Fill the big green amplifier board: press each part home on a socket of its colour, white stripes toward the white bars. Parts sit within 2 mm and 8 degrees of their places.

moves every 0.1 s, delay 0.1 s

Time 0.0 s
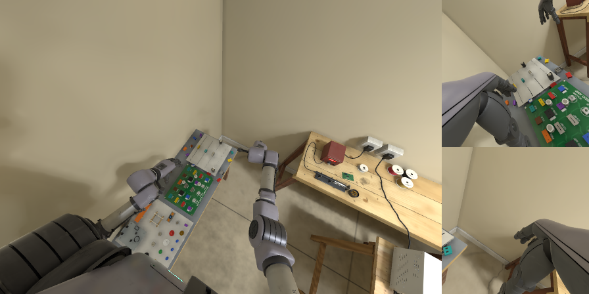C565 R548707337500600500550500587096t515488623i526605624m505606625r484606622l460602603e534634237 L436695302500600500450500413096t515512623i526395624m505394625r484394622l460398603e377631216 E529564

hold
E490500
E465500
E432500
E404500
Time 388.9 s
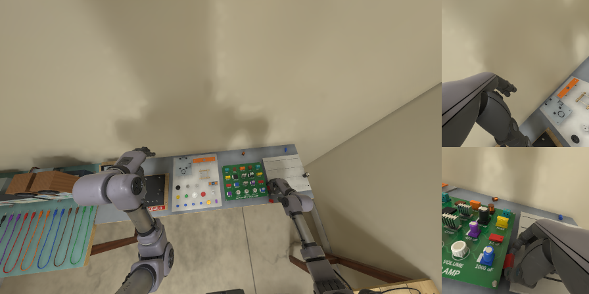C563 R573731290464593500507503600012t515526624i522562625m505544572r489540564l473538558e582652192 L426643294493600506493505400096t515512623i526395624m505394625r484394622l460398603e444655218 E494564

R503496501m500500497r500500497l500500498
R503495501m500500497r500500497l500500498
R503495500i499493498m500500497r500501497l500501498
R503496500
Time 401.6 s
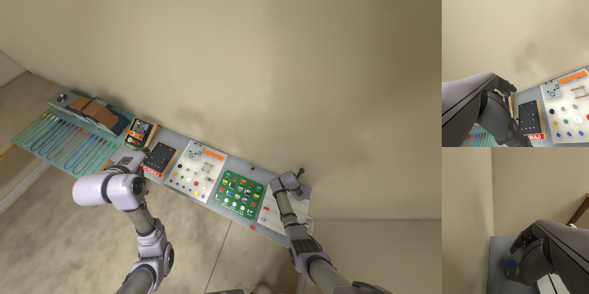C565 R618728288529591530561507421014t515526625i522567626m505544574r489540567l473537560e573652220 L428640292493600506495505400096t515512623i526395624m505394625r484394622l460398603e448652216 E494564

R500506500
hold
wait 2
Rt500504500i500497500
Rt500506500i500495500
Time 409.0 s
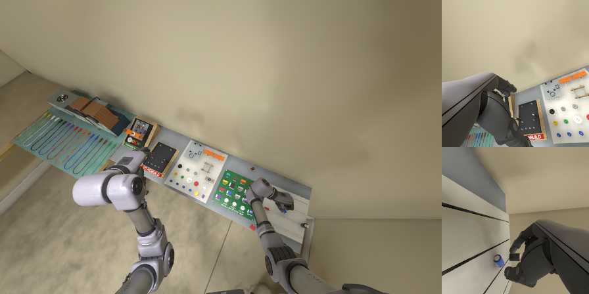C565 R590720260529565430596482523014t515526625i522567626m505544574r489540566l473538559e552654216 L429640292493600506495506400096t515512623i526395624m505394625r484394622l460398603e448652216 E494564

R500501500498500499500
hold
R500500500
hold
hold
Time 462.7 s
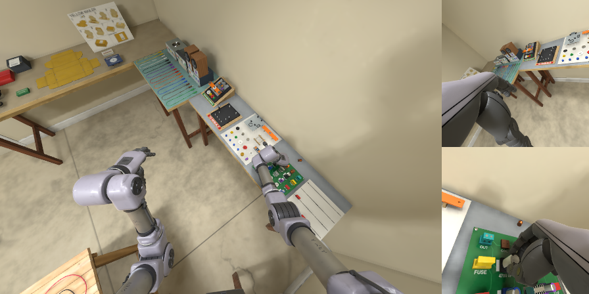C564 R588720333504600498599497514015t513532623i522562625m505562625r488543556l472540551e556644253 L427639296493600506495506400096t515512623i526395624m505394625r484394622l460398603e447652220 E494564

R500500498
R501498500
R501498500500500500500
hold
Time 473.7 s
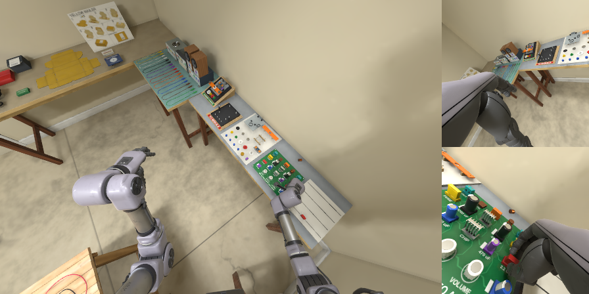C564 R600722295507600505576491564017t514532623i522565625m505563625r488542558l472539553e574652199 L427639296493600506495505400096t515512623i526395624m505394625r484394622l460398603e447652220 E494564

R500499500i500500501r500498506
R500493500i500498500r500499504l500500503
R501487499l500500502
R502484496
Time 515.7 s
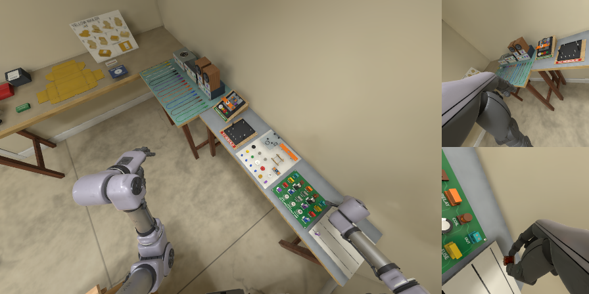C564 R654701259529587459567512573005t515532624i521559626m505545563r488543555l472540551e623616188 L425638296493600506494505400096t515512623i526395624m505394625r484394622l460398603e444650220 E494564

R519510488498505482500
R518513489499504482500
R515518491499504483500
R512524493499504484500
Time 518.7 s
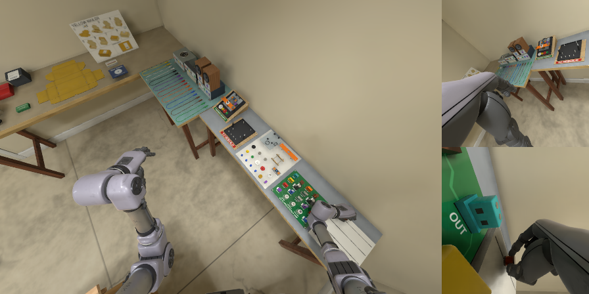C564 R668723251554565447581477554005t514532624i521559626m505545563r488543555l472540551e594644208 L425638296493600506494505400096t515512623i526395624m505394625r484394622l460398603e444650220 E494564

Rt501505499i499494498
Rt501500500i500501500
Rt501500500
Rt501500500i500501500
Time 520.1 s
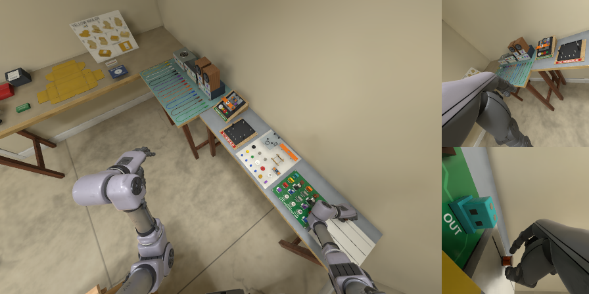C564 R668720251554565447581477554013t515527624i522566626m505543571r489540564l473538557e596642204 L425638296493600506494505400096t515512623i526395624m505394625r484394622l460398603e444650220 E494564

R501487499
R501493500r500500501l500500501
hold
hold
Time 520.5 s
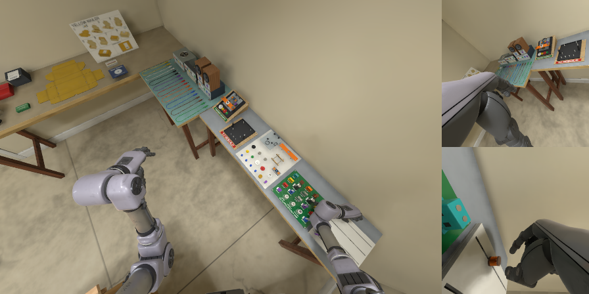C564 R669715247554565447581477554013t515527624i522566626m505543574r489540565l473537559e598640198 L425637293493600506494505400096t515512623i526395624m505394625r484394622l460398603e445650217 E494564

hold
Rt500496501i501506501m500500504
Rt500484502i502519502m500505522
Rt500471501i503528501m500527543
Rt500468498i503531497m500552544
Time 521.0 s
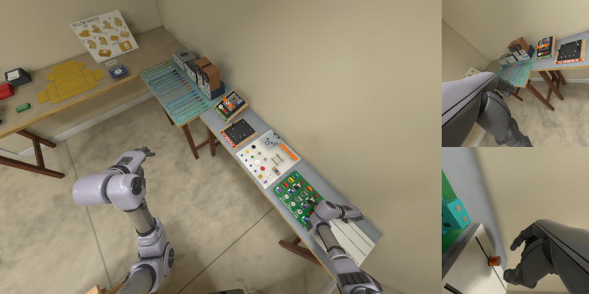C564 R668716251554565447581477554041t515511626i524585628m505549600r489540566l473537560e598641202 L425638296493600506494505400096t515512623i526395624m505394625r484394622l460398603e444650220 E494564

Rt501477497m500555526
Ri501510497m500534506
Rm500516499
hold
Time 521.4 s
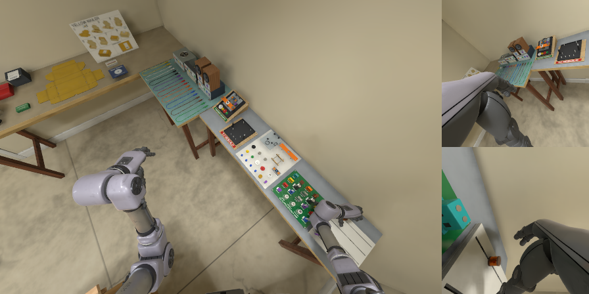C564 R668716251554565447581477554096t515488623i526605624m505603625r489540566l473537560e598641202 L425638296493600506494505400096t515512623i526395624m505394625r484394622l460398603e444650220 E494564

R500500500501500500500t500501500i499494501m500497500
R500499500504503502500t500504501i499491501m500492500
R501498500507506503500t500507501i499489501m500489500
R501498500510508504500t499510501i499490500m500489500
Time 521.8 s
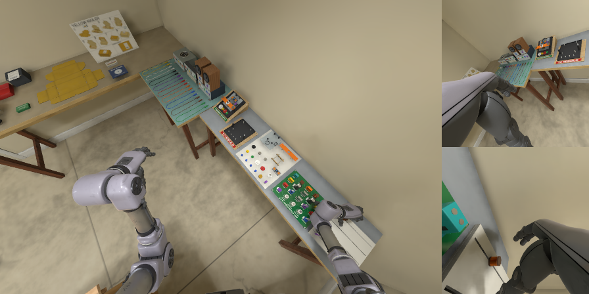C564 R668716251550570449584476549089t516492624i525596625m505597625r489540566l473537560e599640201 L425638296493600506494505400096t515512623i526395624m505394625r484394622l460398603e444650220 E494564

R500498500512510506500t499511500i499490500m500489500
R500498499512511506500t500511500i499490500m500489500
R500498499512511506500t500510500i499489500m500490500
R500499499513511506500t500510500i499489500m500490500
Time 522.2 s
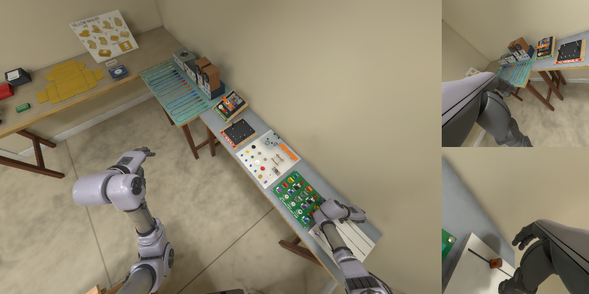C564 R668715251538581455591476533065t515505624i524584625m505585625r489540566l473537560e602638200 L425638296493600506494505400096t515512623i526395624m505394625r484394622l460398603e444650220 E494564

R501499499513511506500t500511500i499489500m500489500
R500499499512511506500t500511500i499490500m500489500
R499499499512511506500t500510500i500495500m500495500
R500499499512511506500t500509500i500497500m500496500
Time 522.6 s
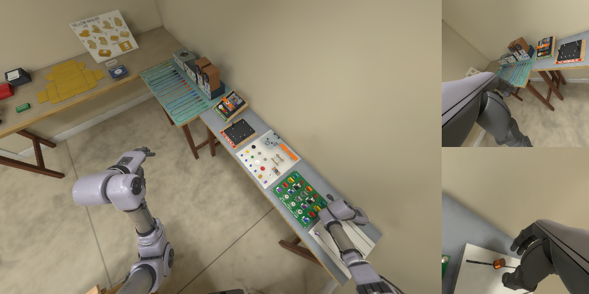C564 R667715251522592468598481510036t515519625i523570625m505571625r489540566l473537560e608633197 L425638296493600506494505400096t515512623i526395624m505394625r484394622l460398603e444650220 E494564

R500499499513511506500t500501500i500498500
R500500499513510506500t500505499i500495499m500494499r500500498l500500498
R500501498512510506500t500502500i500499500m500499500r500500501l500501500
R500501499512511506500t500503500i500499500m500499500r500500501l500501500
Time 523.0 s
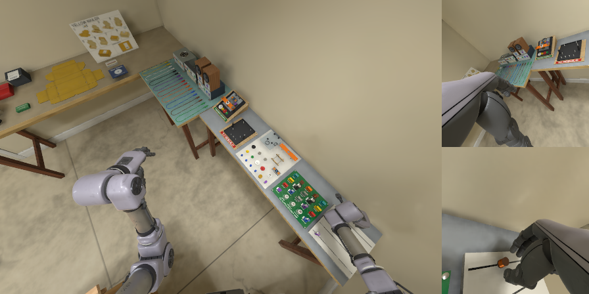C564 R667716251509598485599490491027t515525624i522566625m505567625r489540565l473538559e613628194 L425638296493600506494505400096t515512623i526395624m505394625r484394622l460398603e444650220 E494564

R500501498512510506500i500502500m500502500r500500501l500500501
R500504498510508505500i500501500m500501500
R500505499507506504500
R500503500
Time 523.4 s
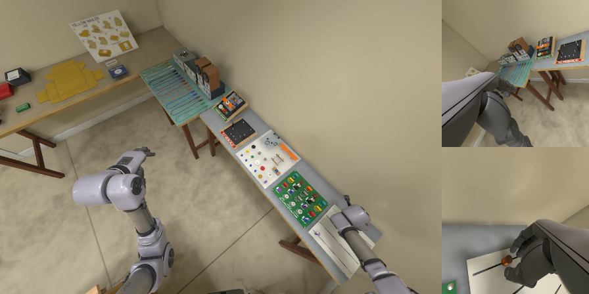C564 R666717247500600499597499477028t515526624i522568625m505568625r489540566l473538560e617623188 L425637293493600506494505400096t515512623i526395624m505394625r484394622l460398603e445650217 E494564

R500501500501501500500
R500500500
hold
R501500500
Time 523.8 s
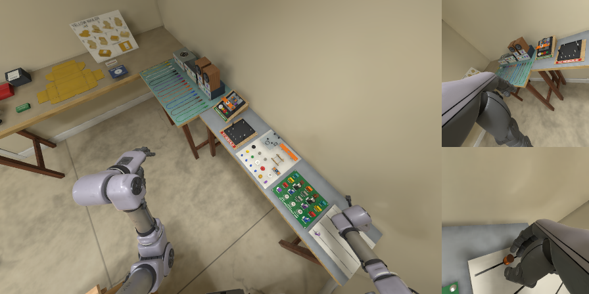C564 R666718251500600500597500476028t515526624i522568625m505568625r489540566l473538560e617624192 L425638296493600506494505400096t515512623i526395624m505394625r484394622l460398603e444650220 E494564

R504500499
R508501498
R507507498500499500500
R503512499
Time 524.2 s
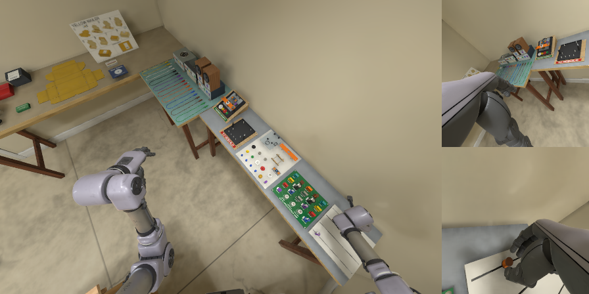C564 R669719250500600500597500477028t515526624i522568625m505568625r489540566l473538560e616625193 L425638296493600506494505400096t515512623i526395624m505394625r484394622l460398603e444650220 E494564

R500514499
R500511500
R500506500
R500502500
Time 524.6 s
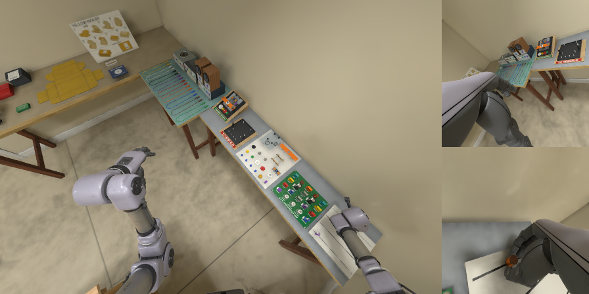C564 R669723250500600500597500477028t515526624i522568625m505568625r489540566l473538560e613628195 L425638296493600506494505400096t515512623i526395624m505394625r484394622l460398603e444650220 E494564

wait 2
Rt500502500i500499500m500499500
Rt500505500i500496500m500496500
Rt500505500
Rt500505500i500496500m500496500
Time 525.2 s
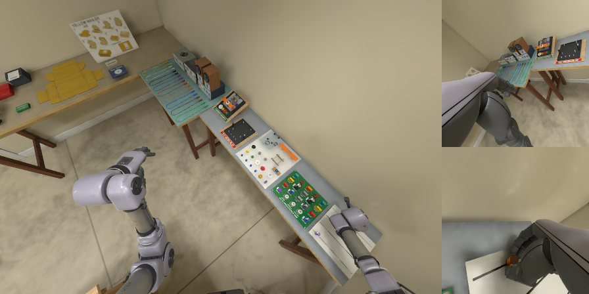C564 R669723250500600500597500477021t515530624i522565625m505565625r489540566l473538560e613629195 L425638296493600506494505400096t515512623i526395624m505394625r484394622l460398603e444650220 E494564

Rt500504500i500496500m500496500
Rt500504500i500496500m500496500
Rt500504500i500496500m500496500
Rt500499500i500501500m500496500
Rt500504499i500498500m500499500
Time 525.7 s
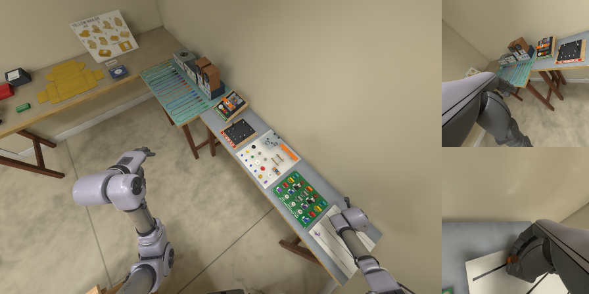C564 R669723250500600500597500477013t515533625i522561626m505561625r489540566l473538560e613629195 L425638296493600506494505400096t515512623i526395624m505394625r484394622l460398603e444650220 E494564

Rt501511496i500495498m500497498r500500498l500500498
Rt501514496i499494498m500496498r500500497
Rt501512496m500495498r500500497l500500497
R500499500i499494499r500500497
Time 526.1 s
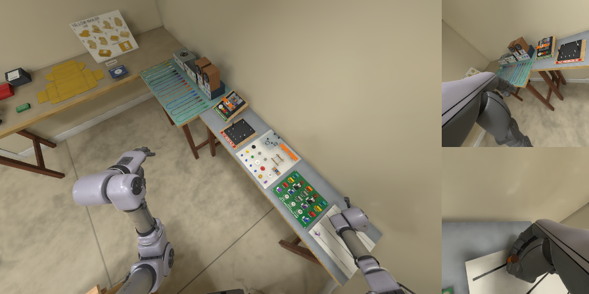C564 R669723250500600500597500477011t515535624i522561625m505561625r489540564l473538558e613629195 L425638296493600506494505400096t515512623i526395624m505394625r484394622l460398603e444650220 E494564

R500494500i499493498m500494497r500500497l500500498
R500487500t501511497r500500497l500500498
R499482502t501512496r500500497l500500498
R496480506r500501497l500500498
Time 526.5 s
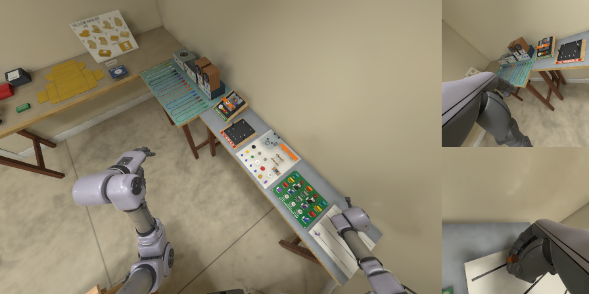C564 R669720250500600500597500477011t515535624i522560625m505560625r489540560l473538555e617625193 L425638296493600506494505400096t515512623i526395624m505394625r484394622l460398603e444650220 E494564

R490483512t502513496l500501498
R484487517r500501498l500501498
R476491525t502514496m500494498r500501498l500501498
R472495530i499493498
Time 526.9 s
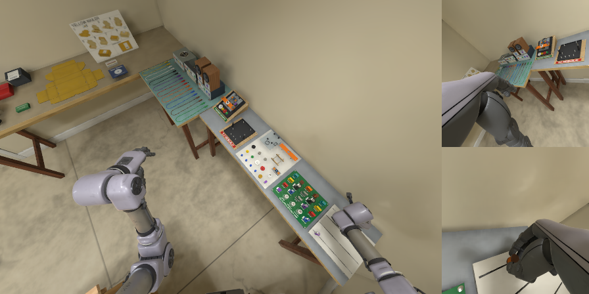C564 R665712251501600500597500477011t515535624i522561625m505560625r488541557l473538553e619622189 L425637293493600506494505400096t515512623i526395624m505394625r484394622l460398603e445650217 E494564

R469496534t501514495m500493497r500501499l500501499
R467497536i499492497r500501500
R467499536
R467500536t502515495r500501500l500501500
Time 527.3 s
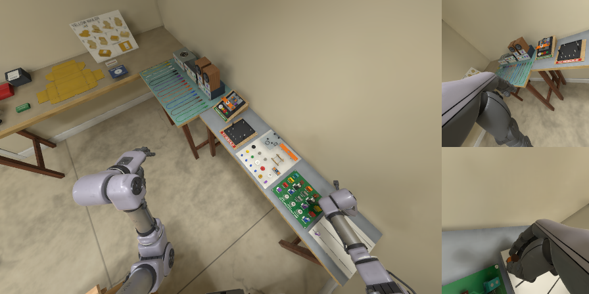C564 R651711269500600500597500477010t515535624i522561625m505560625r488542556l472540551e610633200 L425638296493600506494505400096t515512623i526395624m505394625r484394622l460398603e445650220 E494564

R466500537
R467501536m500492497
R467502535
R471503532
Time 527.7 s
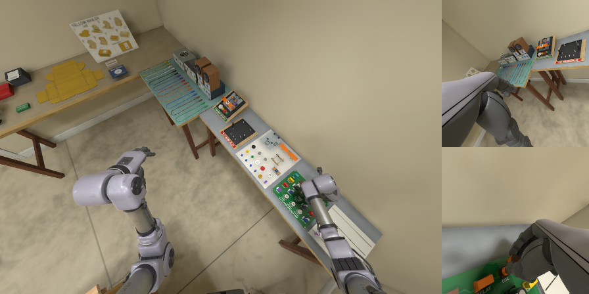C564 R637710282500600500597500477010t515535624i522561625m505560625r488543556l472540551e595642209 L425637293493600506494505400096t515512623i526395624m505394625r484394622l460398603e445650217 E494564

R475504528500500501500
R479505522
R485508516
R491511509
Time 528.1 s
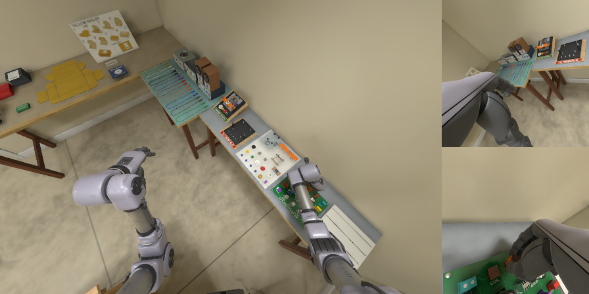C564 R625713298499600500597501477010t515535624i522561625m505560625r488543556l472540551e583647225 L425638296493600506494505400096t515512623i526395624m505394625r484394622l460398603e445650220 E494564

R497513504
R499513501
R500508500
hold
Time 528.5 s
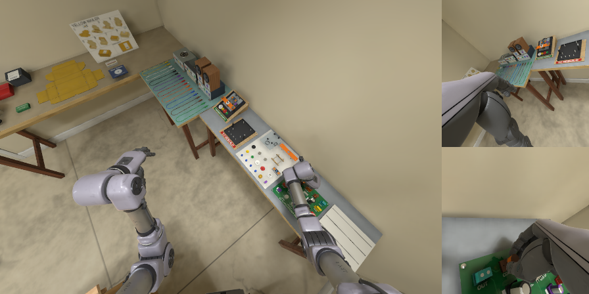C564 R622718301499600500597501477010t515535624i522561625m505560625r488543556l472540551e579647229 L425638296493600506494505400096t515512623i526395624m505394625r484394622l460398603e444650220 E494564

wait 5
R501500500
hold
hold
hold
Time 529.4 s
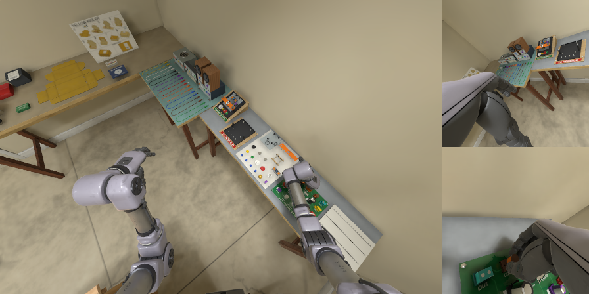C564 R623719301499600500597501477010t515535624i522561625m505560625r488543556l472540551e579647229 L425638296493600506494505400096t515512623i526395624m505394625r484394622l460398603e444650220 E494564

R499500501499500497500t503528487i499485494m500486492r500499501
R497501501498499494500t506544474i498476489m500478487l500499501
R496502501498499494500t508548467i498473486m500475484
R496502501498499495500i498473486m500474484l500500499
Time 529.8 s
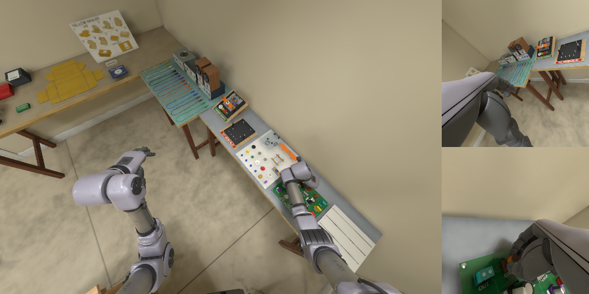C564 R622719301506600498597494478008t514537623i522560625m505560625r488542557l472540552e576648231 L425638296493600506494505400096t515512623i526395624m505394625r484394622l460398603e444650220 E494564

R498502501499499496500t510547468r500501499
R499503500
R500504499m500473483
R500504500
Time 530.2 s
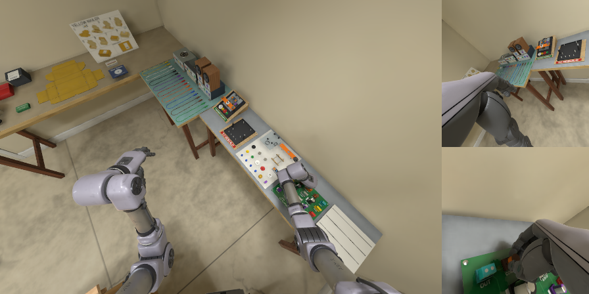C564 R622720301509600497597490479008t513537623i522560625m505561625r488543556l472540551e575648232 L425638296493600506494505400096t515512623i526395624m505394625r484394622l460398603e444650220 E494564

R499505499
R498508498
R498511497
R497513496t510547467i498473487m500474485
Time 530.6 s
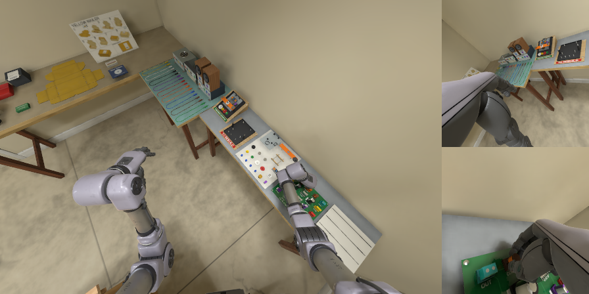C564 R622720297510599497597490479008t513538623i522560625m505561625r488543556l472540550e575647229 L426637293493600506494506400096t515512623i526395624m505394625r484394622l460398603e445650217 E494564

R496516495
R496518494
R496519493
hold
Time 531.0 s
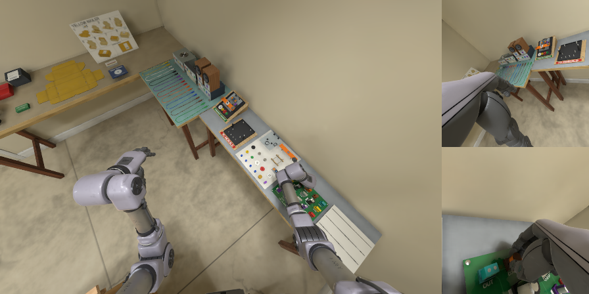C564 R621721302511599498597489479007t511540622i522560625m505563625r488543556l472540550e574648233 L425638296493600506494506400096t515512623i526395624m505394625r484394622l460398603e444651220 E494564

hold
hold
R497514493
R497511494
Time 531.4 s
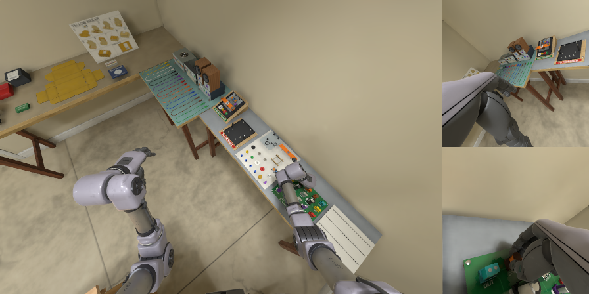C564 R621721302511599497597489479007t511540622i522561625m505563625r488543556l472540550e574648233 L425638296493600506494506400096t515512623i526395624m505394625r484394622l460398603e444651220 E494564

R498509495
R499506496
R499503497
R500500499
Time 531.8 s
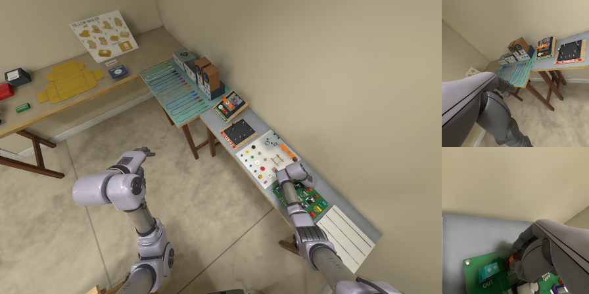C564 R621721301510599497597490479007t510540622i522560625m505564626r488543556l472540550e574648233 L425638296493600506494505400096t515512623i526395624m505394625r484394622l460398603e444650220 E494564

R501497500
R501495501t515544469i498474487m500470482
R501496501
Rt518542472i498479489m500470482
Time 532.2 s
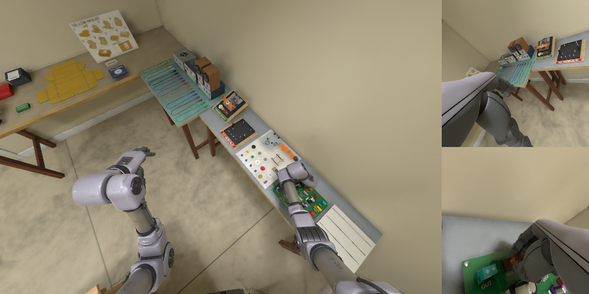C564 R622719302509600497597490479005t505541621i521557624m505565626r488543556l472540550e575648233 L425638296493600506494505400096t515512623i526395624m505394625r484394622l460398603e444650220 E494564

Rt518536479i499483492m500473486r500500499
Rt517532482i499485493m500475487
Rt516533482m500476487
R499501500500496499500t513535481i499482492m500477488
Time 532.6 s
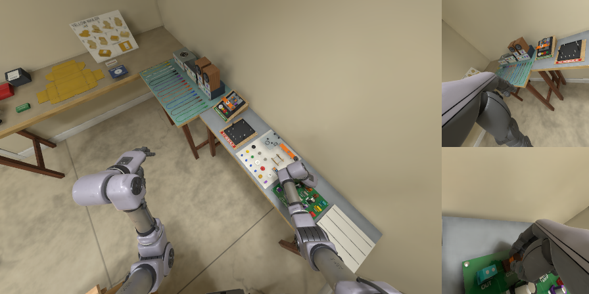C564 R622719302509600497597490479008t511539622i522560625m505563626r488543555l472540550e575648232 L425638296493600506494505400096t515512623i526395624m505394625r484394622l460398603e444650220 E494564

R498501500501493498500
R498501499502492497500t508537479i498478491r500500501
R499501499502491497500t506538477i498478490
R499501499502491497500t506539477i498477490
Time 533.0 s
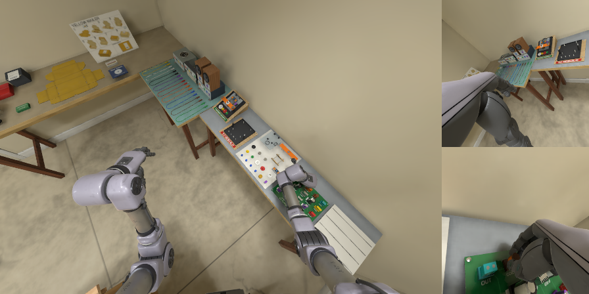C564 R621720302513599500599487491008t516538623i522561625m505561625r488543556l472540550e575649228 L425638296493600506494505400096t515512623i526395624m505394625r484394622l460398603e444650220 E494564

R499501500502492496500t506540476m500478488
R498501500502492496500t506540475i498476489
R498501500503491497500t506541474m500477487
R499502499502491497500t507542473i498475489
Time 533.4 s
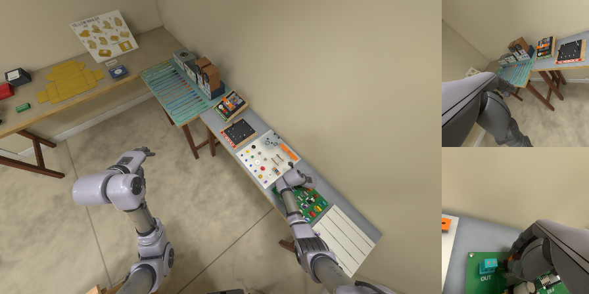C564 R621720302518598505598482502008t515539623i522561625m505562625r488543556l472540550e574650224 L425638296493600506494505400096t515512623i526395624m505394625r484394622l460398603e444650220 E494564

R499502499502492497500t507542472i498475488m500476486
R499502500t507543471
R499502499
R500503500t510544470i498474488m500473485
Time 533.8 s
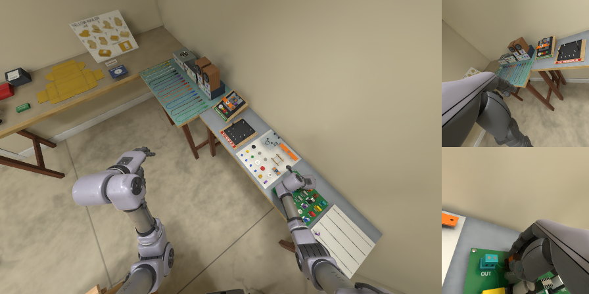C564 R621720298520598509597479510007t509540622i522559625m505564626r488543556l472540550e575650216 L425637293493600506494505400096t515512623i526395624m505394625r484394622l460398603e445650217 E494564

R500504499i498476488m500471483
R499506498t516544469m500469482
R498509498t518544469i498478489m500469481
R498511497
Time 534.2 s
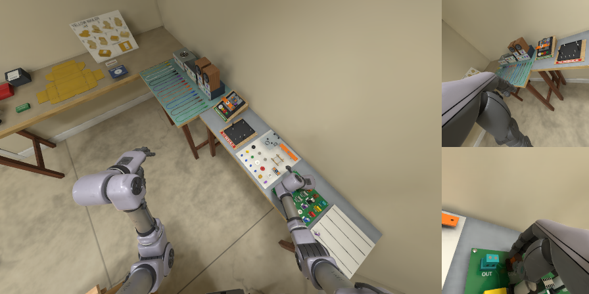C564 R620721302521597509597478510005t505541621i521557624m505565626r488543556l472540550e574650220 L425638296493600506494506400096t515512623i526395624m505394625r484394622l460398603e444650220 E494564

R498513496t517543470i498476488m500470483
R498513496
hold
hold
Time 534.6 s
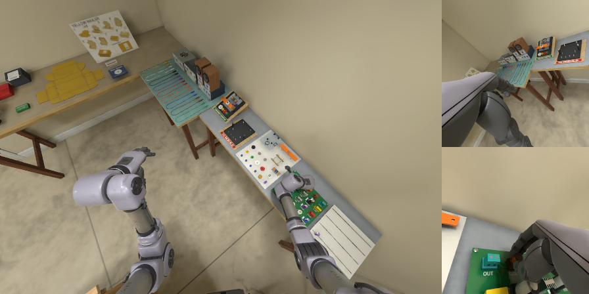C564 R620722302522597509597478510004t505542620i521556624m505566626r488543556l472540550e573650220 L425638296493600506494506400096t515512623i526395624m505394625r484394622l460398603e444651220 E494564

R499512495
Rt518539473i499487492
R500502500t511524483i500497499m500472485
R500499500t510521486
